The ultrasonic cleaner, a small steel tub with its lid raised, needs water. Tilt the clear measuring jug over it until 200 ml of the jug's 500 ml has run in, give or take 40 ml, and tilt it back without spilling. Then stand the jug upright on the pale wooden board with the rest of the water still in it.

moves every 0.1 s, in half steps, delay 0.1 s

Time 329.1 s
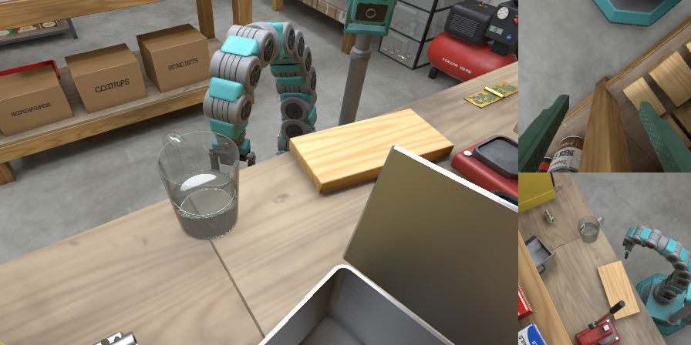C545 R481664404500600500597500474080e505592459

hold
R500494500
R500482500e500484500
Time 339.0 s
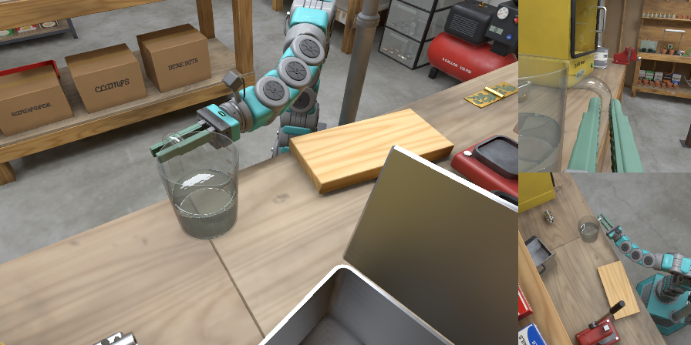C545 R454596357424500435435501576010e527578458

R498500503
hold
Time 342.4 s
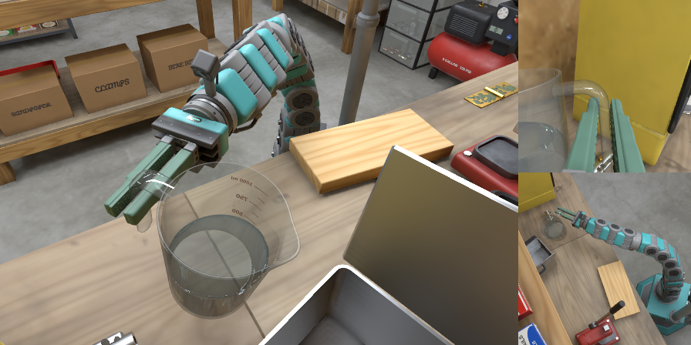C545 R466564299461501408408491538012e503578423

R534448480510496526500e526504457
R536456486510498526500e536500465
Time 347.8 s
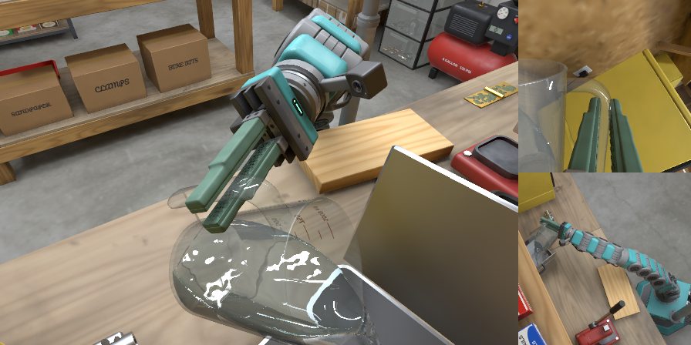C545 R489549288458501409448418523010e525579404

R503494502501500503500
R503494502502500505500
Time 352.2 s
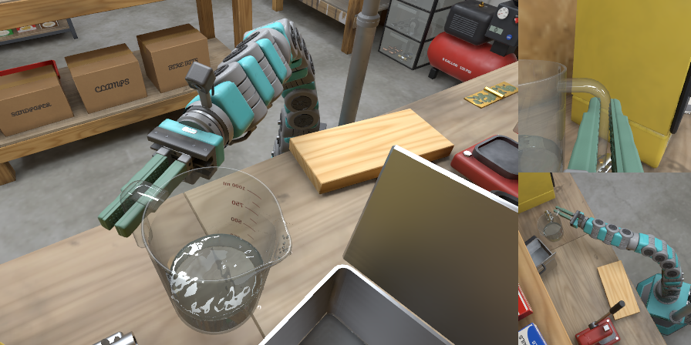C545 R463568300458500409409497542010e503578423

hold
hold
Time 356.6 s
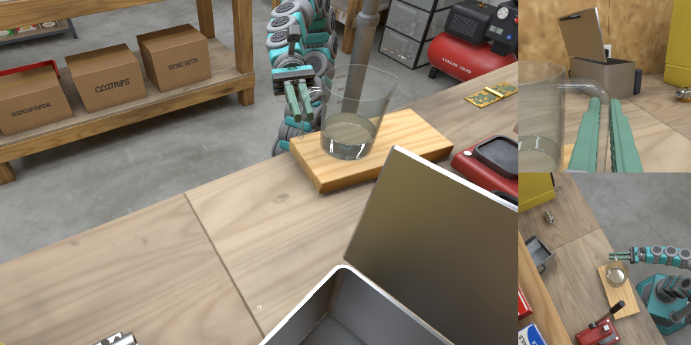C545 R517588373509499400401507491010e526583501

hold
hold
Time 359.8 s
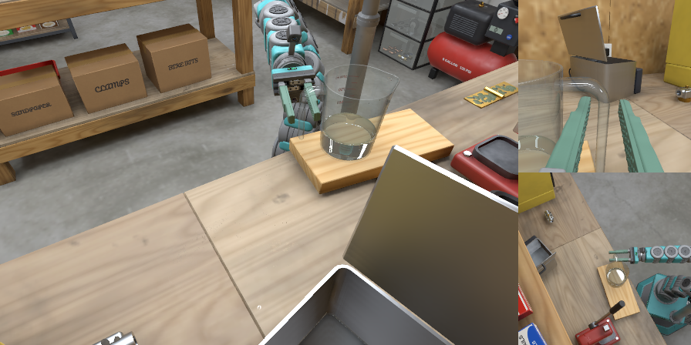C545 R517588373509500400401507491032e507589503

Re489504499
Re489506499
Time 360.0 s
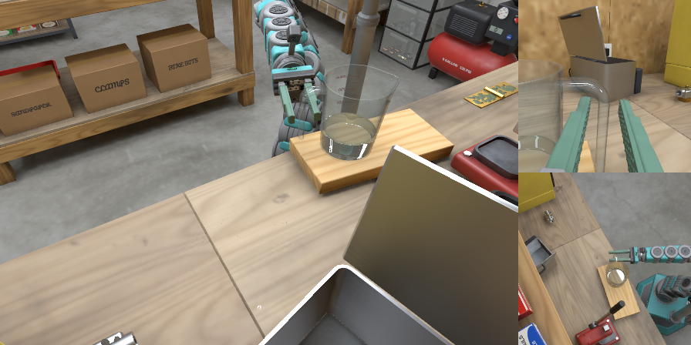C545 R517588373509500400401507491032e507589503

Re489506499
Re489506499
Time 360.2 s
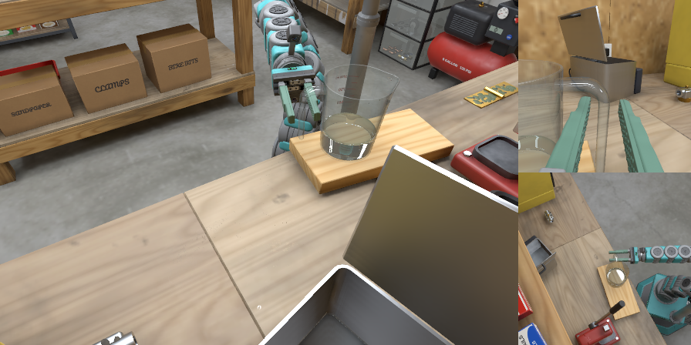C545 R517588373509500400401507491032e507589503

Re489506499
Re489506499
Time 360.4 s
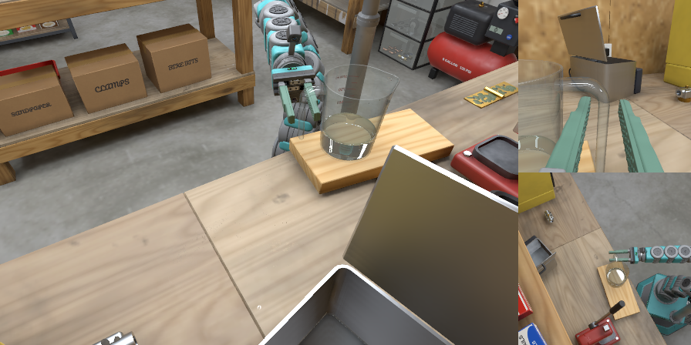C545 R517588373509500400401507491032e507589503

Re489506499
Re489506499
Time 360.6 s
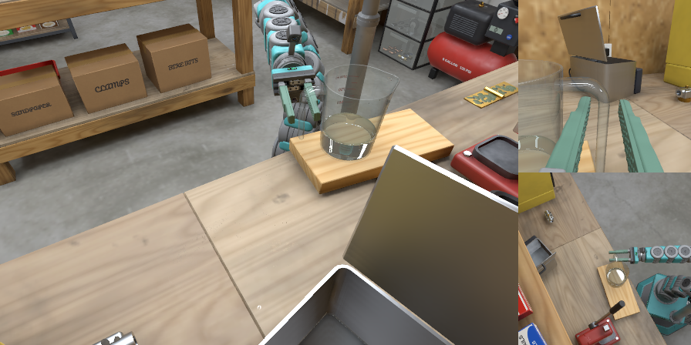C545 R517588373509500400401507491032e507589503

Re489506499
Re488506498
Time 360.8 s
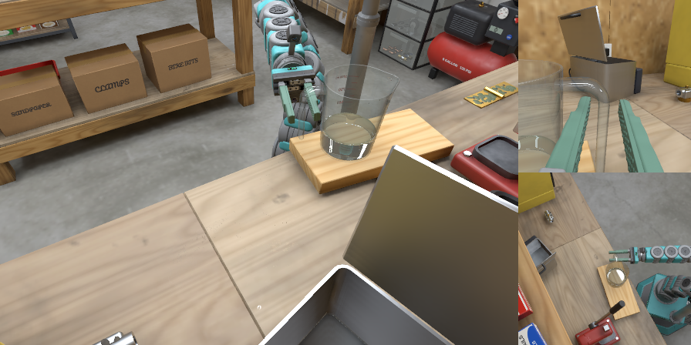C545 R517588373509500400401507491032e507589503

Re488506498
Re488506498
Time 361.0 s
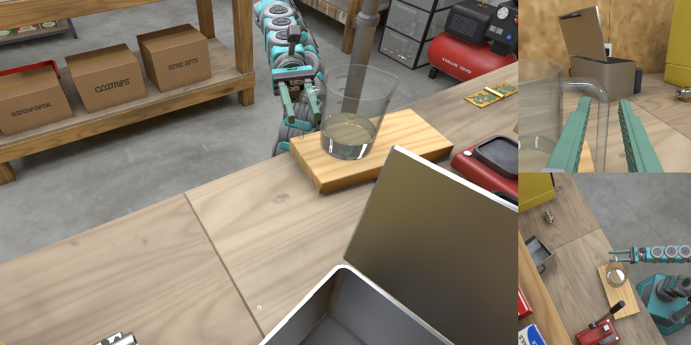C545 R517588373509500400401507491032e507589503

Re487506499
R497500510e490514510
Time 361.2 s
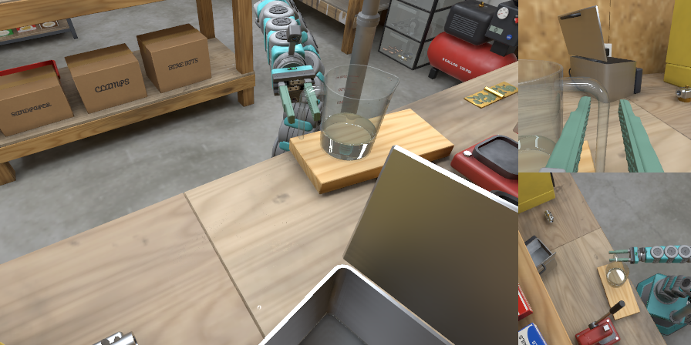C545 R517588373509500400401507491032e507589503

R495500529e496524532
R490498550e506534551
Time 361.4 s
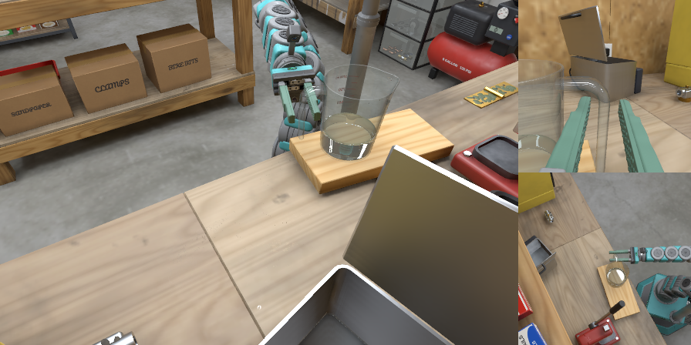C545 R517588374510499400401507490032e506590505

R483496566e518540565
R478498577e528550573
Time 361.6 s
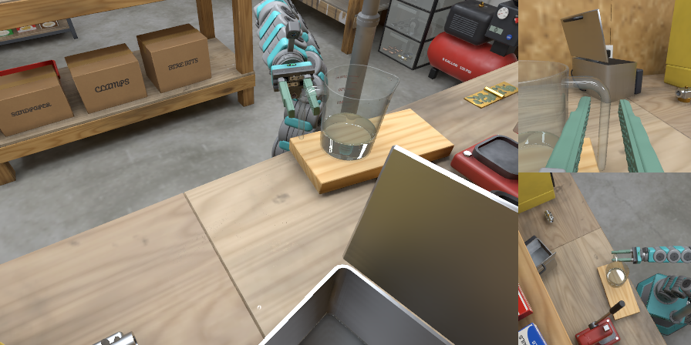C545 R517587381510499400401507490032e508594511

R477492565e528538557
R499500497500500500500
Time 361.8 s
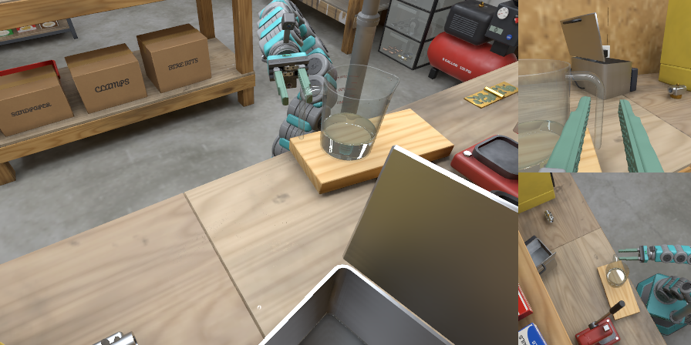C545 R514586388508499400401507491032e512599518

R507508472
hold
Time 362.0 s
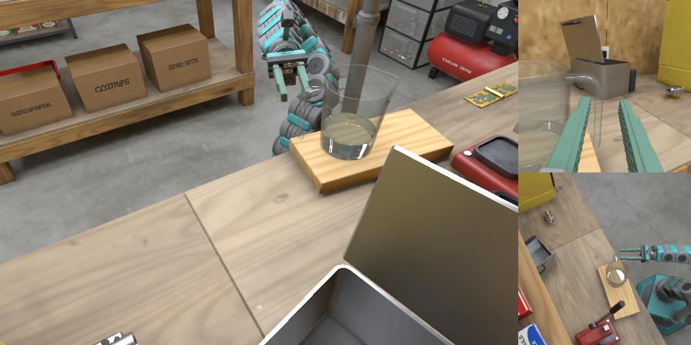C545 R515587385509499400401507491032e510597515

hold
hold
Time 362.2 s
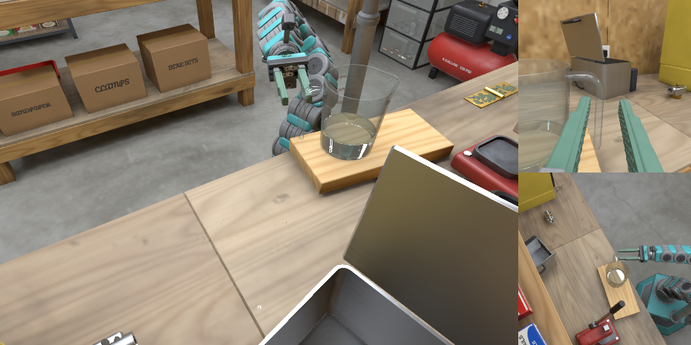C545 R515587385509498400401507491032e510597515

R497498498
R483488502
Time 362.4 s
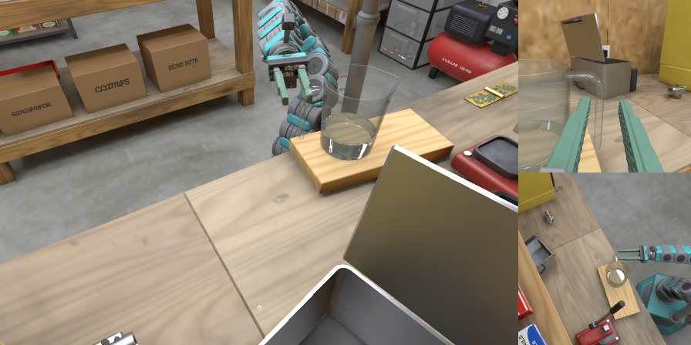C545 R515587385509499400401507491032e510597515

R465474505
R447458509
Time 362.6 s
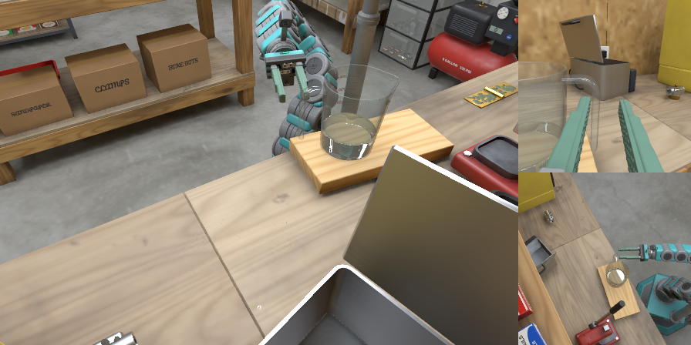C545 R510583386509499400401507491032e508596515

R436450512
R446460511
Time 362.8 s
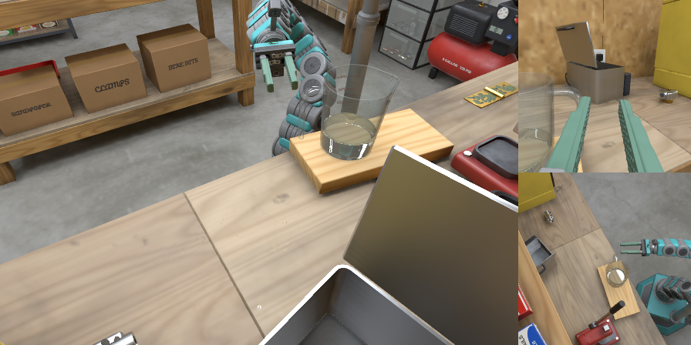C545 R505578388509499400401507491032e505594516

R462472506
R481486501
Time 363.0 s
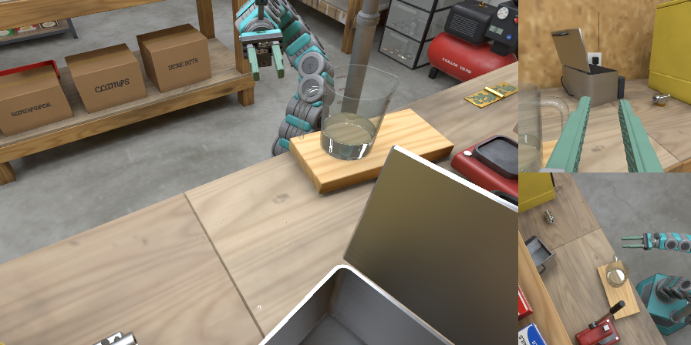C545 R500575389509499400401507491032e503593516

hold
hold
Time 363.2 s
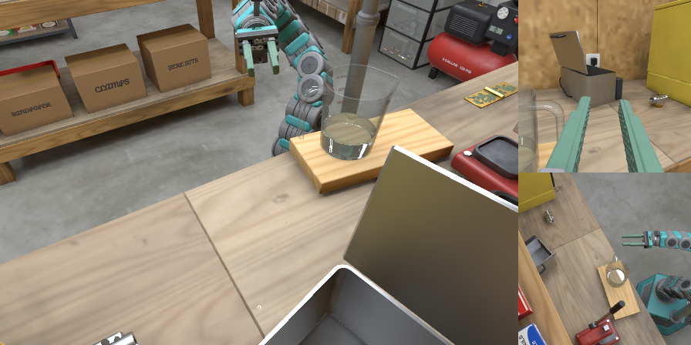C545 R500575389509499400401507491032e503593516

hold
hold
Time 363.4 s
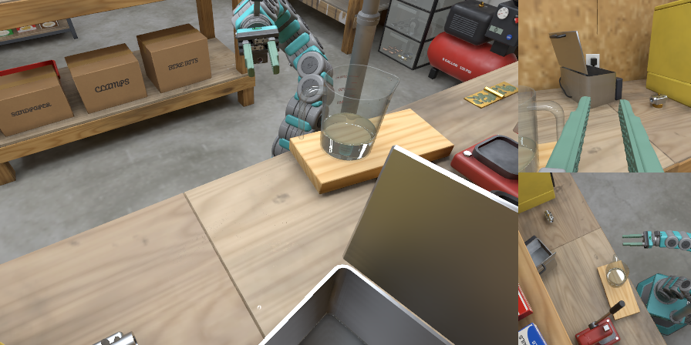C545 R500575389509499400401507491032e503593516

hold
hold
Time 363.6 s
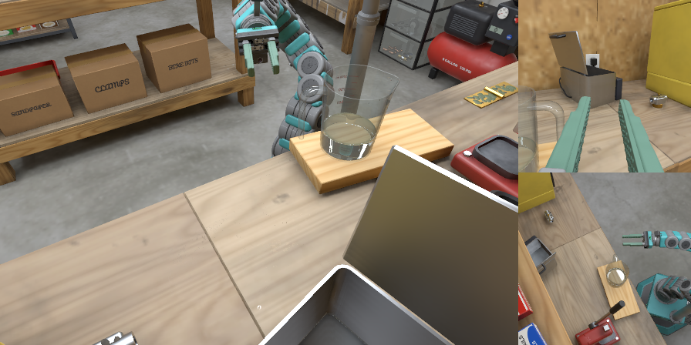C545 R500575389509499400401507491032e503593516

hold
hold
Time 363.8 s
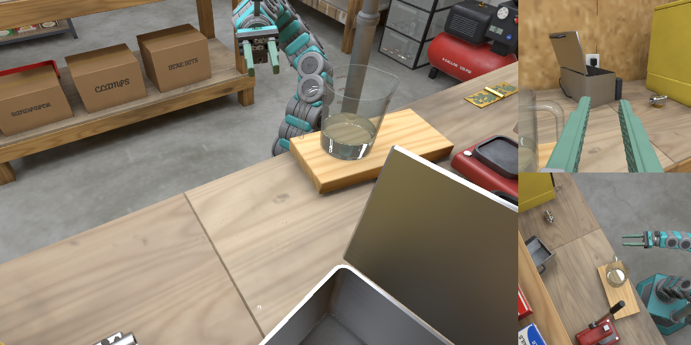C545 R500575389509499400401507491032e503593516

hold
hold
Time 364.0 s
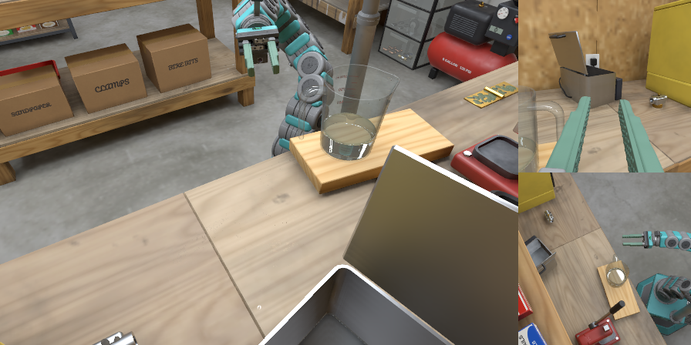C545 R500575389509499400401507491032e503593516

hold
hold
